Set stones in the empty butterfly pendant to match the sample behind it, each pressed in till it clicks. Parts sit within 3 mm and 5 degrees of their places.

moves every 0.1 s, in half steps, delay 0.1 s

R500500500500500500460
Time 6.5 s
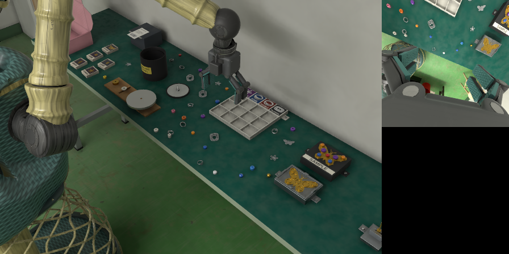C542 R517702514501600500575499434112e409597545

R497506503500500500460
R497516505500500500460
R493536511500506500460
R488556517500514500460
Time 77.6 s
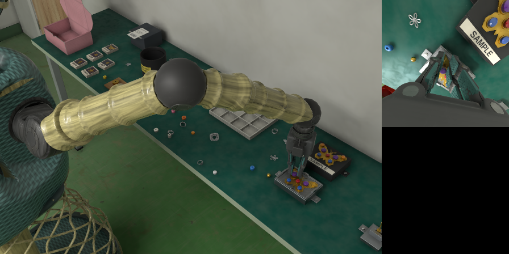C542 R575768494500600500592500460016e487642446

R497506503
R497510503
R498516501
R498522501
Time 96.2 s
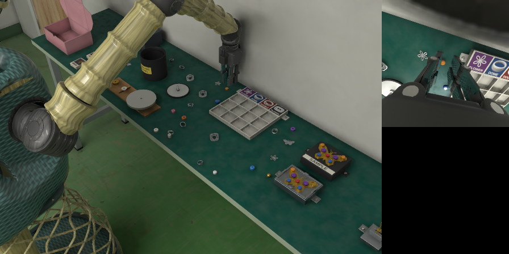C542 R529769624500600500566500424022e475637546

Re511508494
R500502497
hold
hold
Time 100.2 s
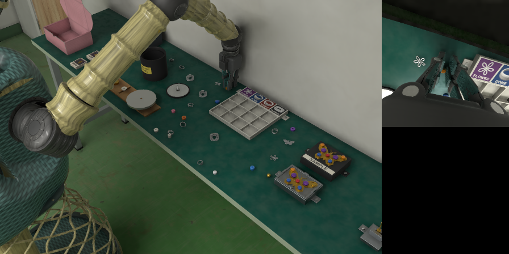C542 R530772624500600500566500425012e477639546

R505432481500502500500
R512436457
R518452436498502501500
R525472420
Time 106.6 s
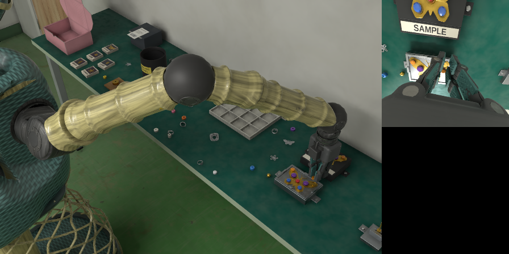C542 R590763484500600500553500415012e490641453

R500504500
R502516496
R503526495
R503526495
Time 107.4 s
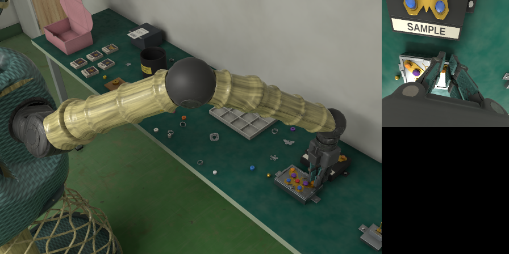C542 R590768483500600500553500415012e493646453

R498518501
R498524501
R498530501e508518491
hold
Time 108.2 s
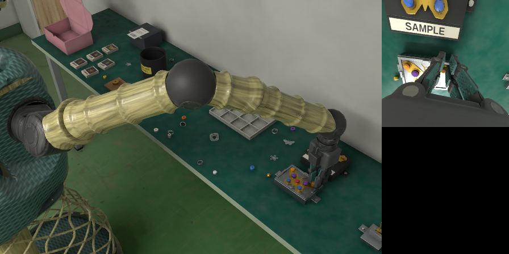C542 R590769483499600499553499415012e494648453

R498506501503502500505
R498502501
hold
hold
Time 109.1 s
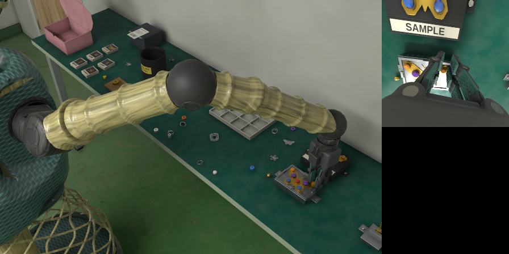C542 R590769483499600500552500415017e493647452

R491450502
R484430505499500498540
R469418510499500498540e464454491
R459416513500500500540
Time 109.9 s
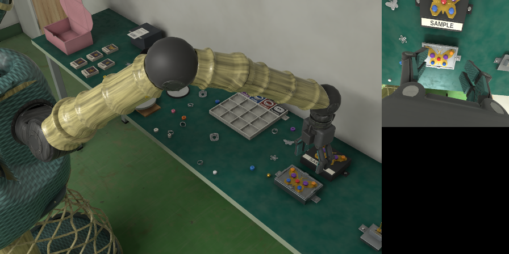C542 R581744485500600500552500415105e476623456

R481476508e502494522
R490490503e512506511
Re514514501
R507510492
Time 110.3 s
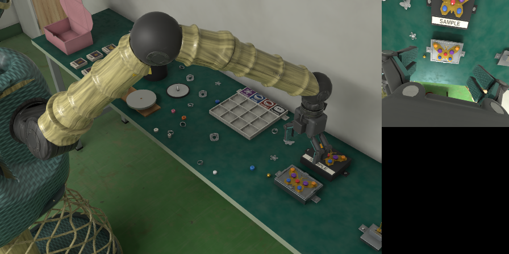C542 R576737487501600499553499415112e474620461

hold
hold
hold
R492490506
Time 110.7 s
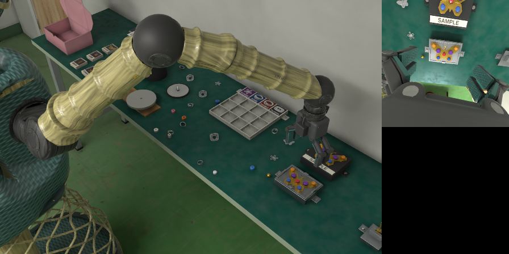C542 R578740485499600500553501415112e475621461

hold
hold
hold
hold
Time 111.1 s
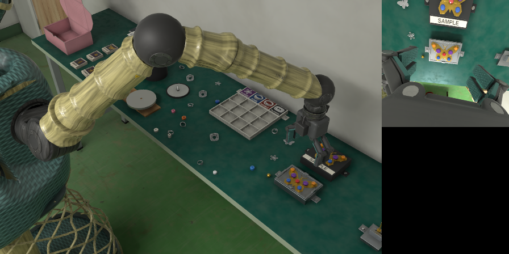C542 R577739486500600500553500415112e474619461

R500504500
R503510497
R506510495
hold
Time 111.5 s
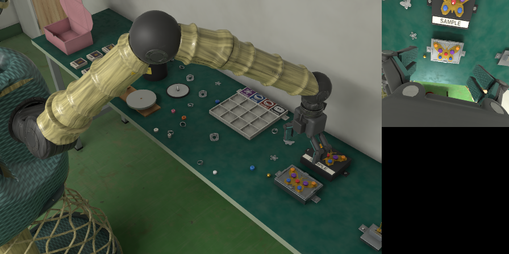C542 R576738487500600500553500415112e476621461

hold
hold
hold
hold
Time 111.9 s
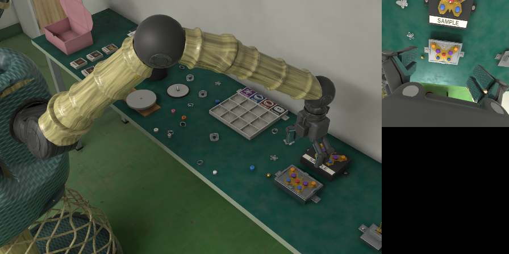C542 R578740485499600500553501415112e475621461

hold
hold
hold
hold
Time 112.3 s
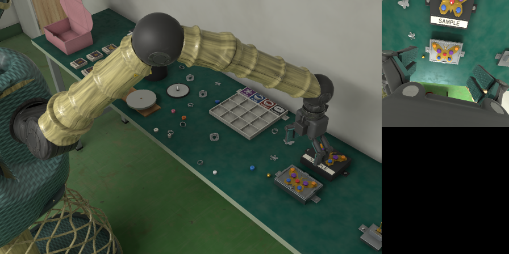C542 R577739486500600500553500415112e475621461

hold
hold
R505506496
R503502497
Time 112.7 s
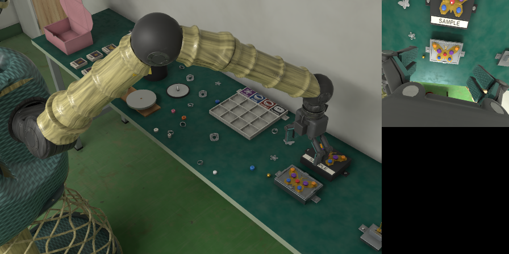C542 R578740486500600500553500415112e476622460

R500500497
R499498498
hold
R498498501
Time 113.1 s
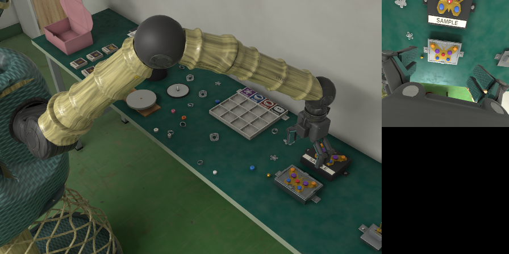C542 R579740485500600500553500415112e476622460

hold
hold
hold
hold
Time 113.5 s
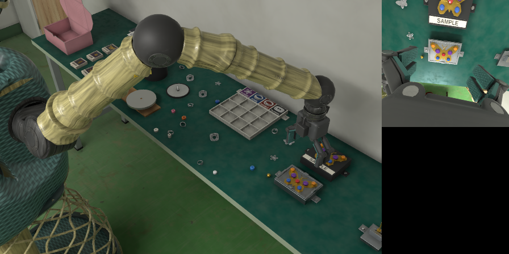C542 R578740485500600500553500415112e477623460

hold
hold
hold
hold
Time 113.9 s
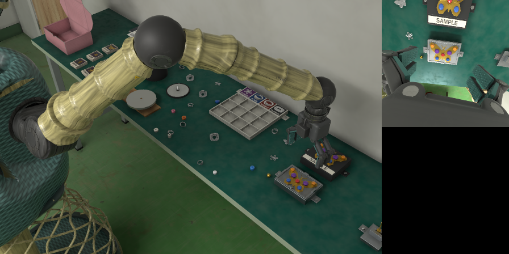C542 R579741485500600500553500415112e477623460

hold
hold
hold
hold
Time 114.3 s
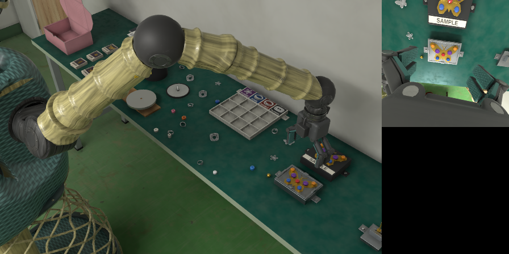C542 R579741485500600500553500415112e477623460

hold
hold
hold
hold
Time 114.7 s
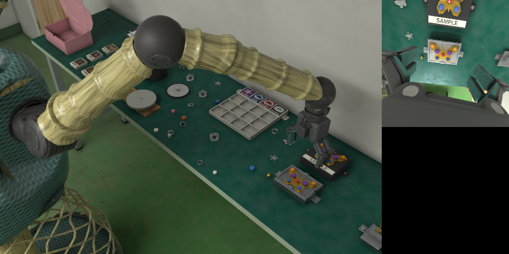C542 R579741485500600500553500415112e477623460

done
